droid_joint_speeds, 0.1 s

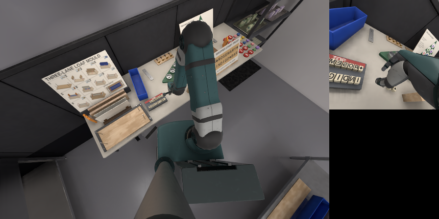R joints -12 47 132 -37 9, 481 109 93, 0 9 -100, 100 9 1, 15, tips 15 25 125, 15 68 126, 6 43 74. Torso joints 827. Base. Head -3 68. Camera -3 170 893, 37 -2 -93, -5 -100 0

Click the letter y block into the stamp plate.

[0.41, 0.13, -0.16, 0.03, 0.04, 0.84, 0.000, 0.000, 0.000, 0.000, 0.000, 0.000, 0.000, 0.000, 0.000, 0.000, 0.000, 0.000, 0.00, 0.00, 0.00]
